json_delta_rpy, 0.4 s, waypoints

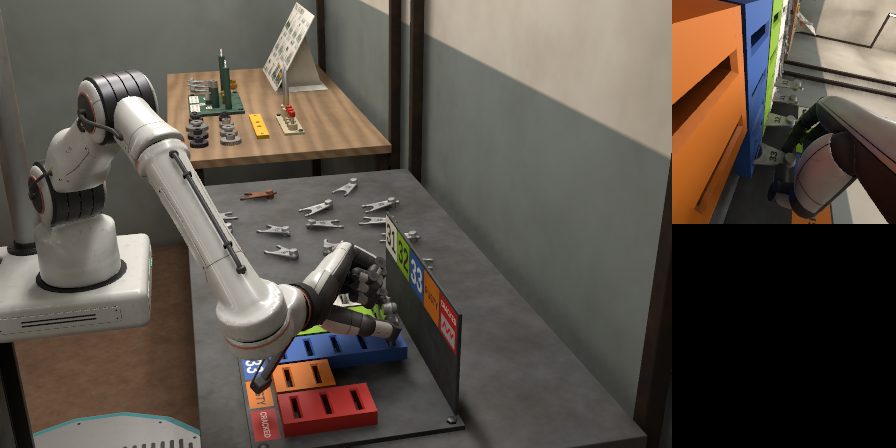R 578 -429 74, 91 6 -41, 1 99 17, 7, tips 25 46 154, 26 84 157, 9 64 89, -14 61 79, -31 60 72. Base. Camera 290 -1461 665, 17 91 -38, 98 -20 -2

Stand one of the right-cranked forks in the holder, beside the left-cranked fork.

{"arm": {"position": {"x": -0.2, "y": -0.3, "z": -6.2}, "rotation": {"roll": 0.0, "pitch": 0.1, "yaw": 0.0}, "grip": 0.00, "thumb": {"thumb_x": 1.3, "thumb_y": 12.0, "thumb_z": -4.9}, "index": {"index_x": 2.0, "index_y": -11.2, "index_z": -5.1}, "middle": {"middle_x": 0.0, "middle_y": 0.0, "middle_z": -0.1}, "ring": {"ring_x": -0.7, "ring_y": -0.1, "ring_z": -0.8}, "little": {"little_x": 0.6, "little_y": -0.1, "little_z": 0.0}}, "base": {"forward": -0.1, "left": -0.1, "turn_left": 0.0}}
